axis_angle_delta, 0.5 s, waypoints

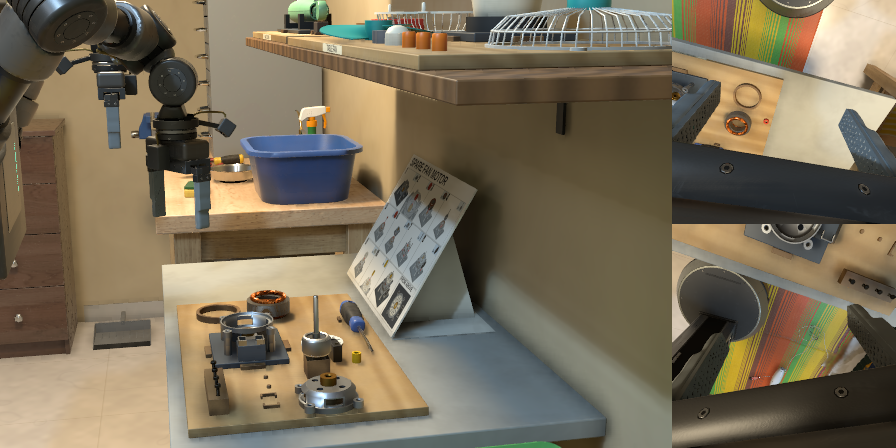R 411 -272 256, 0 0 -100, 50 -87 0, 110. L 316 4 347, 0 0 -100, 0 100 0, 110. Base. Camera 329 -1692 558, 22 95 -22, 97 -23 -1

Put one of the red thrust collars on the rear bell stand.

left position: 0.0 0.0 0.0
base: 1.0 -0.1 -7.6
